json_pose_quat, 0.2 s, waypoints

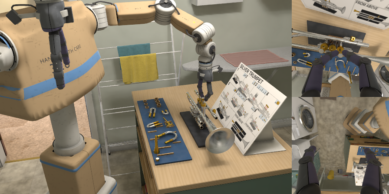R 298 -258 569, 0 0 -100, -57 82 0, 126, tips 0 -74 146, 0 74 147. L 450 454 184, 1 0 -100, 74 -67 0, 7, tips 0 12 145, 0 -12 145. Base. Camera 728 -716 784, -40 80 -44, 91 42 -6
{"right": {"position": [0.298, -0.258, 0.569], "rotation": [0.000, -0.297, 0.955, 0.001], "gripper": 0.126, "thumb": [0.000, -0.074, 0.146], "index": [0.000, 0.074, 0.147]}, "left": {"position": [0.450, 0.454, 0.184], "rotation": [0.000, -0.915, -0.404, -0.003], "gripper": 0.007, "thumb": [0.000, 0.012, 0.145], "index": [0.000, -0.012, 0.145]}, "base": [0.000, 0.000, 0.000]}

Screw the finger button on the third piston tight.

{"right": {"position": [0.297, -0.258, 0.569]}, "left": {"position": [0.447, 0.450, 0.184], "rotation": [-0.001, -0.986, -0.167, 0.002], "gripper": 0.000, "thumb": [0.000, 0.001, 0.140], "index": [0.000, 0.004, 0.138]}}
